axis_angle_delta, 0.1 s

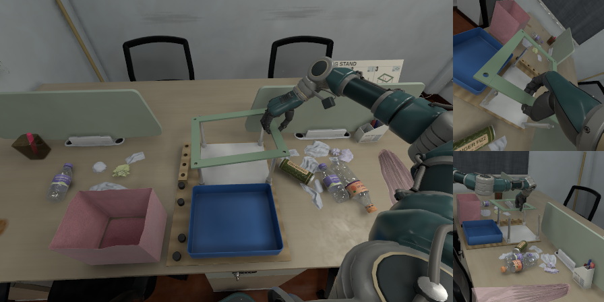R 513 -397 1007, 2 1 -100, 34 94 1, 23, tips 13 29 123, 23 67 125, 7 68 126, -10 43 56, -22 42 51. Base. Head -24 49. Camera 125 -38 1470, 60 -26 -76, -41 -91 0

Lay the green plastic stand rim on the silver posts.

position: 2.9 -1.3 -0.5; rotation: -0.05 -0.98 -0.21 0.4; gripper: 0.8; thumb: 0.4 3.3 -1.4; index: -0.2 -2.0 -0.8; middle: -0.2 -2.2 -1.1; ring: 0.0 0.0 0.0; little: 0.1 -0.1 0.1
base: 0.0 0.0 0.0
